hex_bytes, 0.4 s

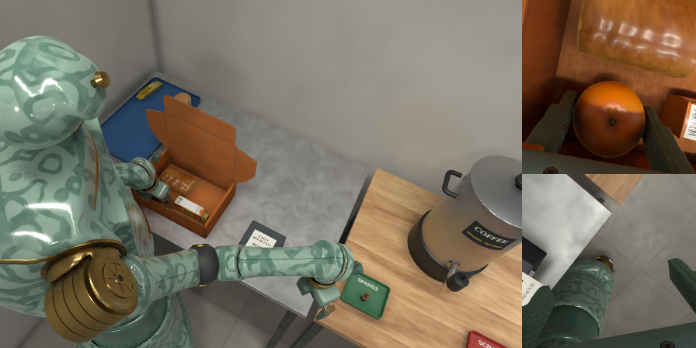R 221 921 297, 0 100 0, 42 0 -91, 110. L -220 1105 669, 13 95 27, 89 1 -45, 60. Base. Camera 1144, 9 81 57, 99 -11 0

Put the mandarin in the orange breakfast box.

8008008008008008000007D880388F80B8017FF4B4800800800
